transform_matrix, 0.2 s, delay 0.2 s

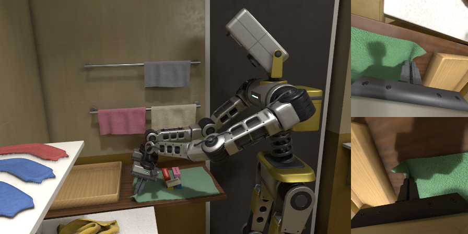R 645 -121 20, 39 6 -92, -91 -14 -39, 3. L 620 44 22, 39 6 -92, 91 14 39, 4. Base. Camera 455 1019 571, -1 -97 -23, -100 2 -3
right matrix: 0.153 -0.910 0.386 0.645 -0.988 -0.140 0.062 -0.121 -0.002 -0.391 -0.920 0.020; gripper: 0.003
left matrix: -0.153 0.910 0.386 0.620 0.988 0.141 0.059 0.044 0.000 0.391 -0.920 0.022; gripper: 0.004
base: 0.000 0.000 0.000

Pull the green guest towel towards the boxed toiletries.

right matrix: 0.153 -0.910 0.385 0.645 -0.988 -0.140 0.062 -0.121 -0.002 -0.390 -0.921 0.020; gripper: 0.036
left matrix: -0.152 0.910 0.386 0.620 0.988 0.140 0.059 0.044 0.000 0.391 -0.921 0.022; gripper: 0.036
